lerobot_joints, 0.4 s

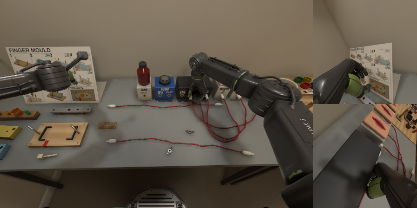R joints 79 22 -89 53 75 -89 127, 599 -191 48, 3 43 -90, -8 -90 -43, 8, tips 9 39 123, 18 62 126, 2 62 127, -13 58 122, -28 55 109. L joints 107 64 -114 119 31 -84 119, 531 366 221, 46 8 -88, -56 -75 -36, 25, tips 15 -27 124, 21 -66 125, 4 -67 125, -12 -67 121, -27 -69 109. Torso joints 460. Base. Head 0 50. Camera 90 4 575, 65 0 -76, 0 -100 0
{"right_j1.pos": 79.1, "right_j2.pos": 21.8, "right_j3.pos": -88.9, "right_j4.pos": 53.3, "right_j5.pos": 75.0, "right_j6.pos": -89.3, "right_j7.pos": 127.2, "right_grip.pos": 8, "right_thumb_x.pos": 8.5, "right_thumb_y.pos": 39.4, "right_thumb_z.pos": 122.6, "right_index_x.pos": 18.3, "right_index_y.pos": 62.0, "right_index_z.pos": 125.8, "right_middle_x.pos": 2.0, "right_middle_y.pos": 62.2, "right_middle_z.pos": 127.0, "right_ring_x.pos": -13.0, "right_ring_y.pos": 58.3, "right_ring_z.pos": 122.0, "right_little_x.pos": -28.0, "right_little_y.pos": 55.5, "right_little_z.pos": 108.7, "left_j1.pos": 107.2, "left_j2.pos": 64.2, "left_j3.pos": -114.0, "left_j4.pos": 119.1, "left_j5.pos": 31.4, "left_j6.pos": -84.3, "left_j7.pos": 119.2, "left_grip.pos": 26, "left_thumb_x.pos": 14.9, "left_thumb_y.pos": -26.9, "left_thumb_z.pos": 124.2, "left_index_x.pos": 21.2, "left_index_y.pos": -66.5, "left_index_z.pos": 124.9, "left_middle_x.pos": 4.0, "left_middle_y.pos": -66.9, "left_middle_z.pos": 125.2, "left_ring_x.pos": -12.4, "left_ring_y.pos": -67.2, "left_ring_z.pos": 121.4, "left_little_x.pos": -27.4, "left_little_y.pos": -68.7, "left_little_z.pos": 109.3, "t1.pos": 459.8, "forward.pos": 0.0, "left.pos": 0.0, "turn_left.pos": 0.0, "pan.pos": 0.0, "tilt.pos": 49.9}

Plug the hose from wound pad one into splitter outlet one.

{"right_j1.pos": 78.6, "right_j2.pos": 19.3, "right_j3.pos": -88.3, "right_j4.pos": 48.4, "right_j5.pos": 74.8, "right_j6.pos": -87.8, "right_j7.pos": 126.0, "right_grip.pos": 0, "right_thumb_x.pos": 21.2, "right_thumb_y.pos": 80.7, "right_thumb_z.pos": 97.5, "right_index_x.pos": 20.0, "right_index_y.pos": 33.4, "right_index_z.pos": 112.9, "right_middle_x.pos": 4.7, "right_middle_y.pos": 45.6, "right_middle_z.pos": 118.8, "right_ring_x.pos": -11.9, "right_ring_y.pos": 51.4, "right_ring_z.pos": 119.1, "right_little_x.pos": -27.9, "right_little_y.pos": 55.1, "right_little_z.pos": 108.7, "left_j1.pos": 107.0, "left_j2.pos": 63.9, "left_j3.pos": -114.0, "left_j4.pos": 118.5, "left_j5.pos": 31.5, "left_j6.pos": -83.9, "left_j7.pos": 119.1, "left_grip.pos": 26, "left_thumb_x.pos": 14.8, "left_thumb_y.pos": -26.4, "left_thumb_z.pos": 124.3, "left_index_x.pos": 21.2, "left_index_y.pos": -66.7, "left_index_z.pos": 125.2, "left_middle_x.pos": 4.0, "left_middle_y.pos": -67.1, "left_middle_z.pos": 125.3, "left_ring_x.pos": -12.5, "left_ring_y.pos": -67.0, "left_ring_z.pos": 121.5, "left_little_x.pos": -27.1, "left_little_y.pos": -68.6, "left_little_z.pos": 109.3, "t1.pos": 459.5, "forward.pos": 0.1, "left.pos": -0.2, "turn_left.pos": -0.1, "pan.pos": 0.0, "tilt.pos": 49.9}
